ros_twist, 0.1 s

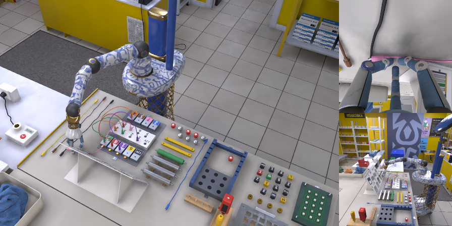R 761 -7 857, 36 15 -92, 8 98 19, 13, tips 0 -13 146, 12 8 146, -13 8 147. Base. Camera 1516 963 2382, -62 -31 -72, -49 87 4

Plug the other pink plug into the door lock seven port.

twist: {linear: {x: -0.036, y: -0.012, z: -0.005}, angular: {x: 0.00, y: 0.00, z: 0.00}}
gripper: {position: 0.015}
thumb: {thumb_x: 0.000, thumb_y: 0.000, thumb_z: 0.000}
index: {index_x: 0.000, index_y: 0.000, index_z: 0.000}
middle: {middle_x: 0.000, middle_y: 0.000, middle_z: 0.000}
cmd_vel: {linear: {x: 0.000, y: 0.000}, angular: {z: 0.00}}
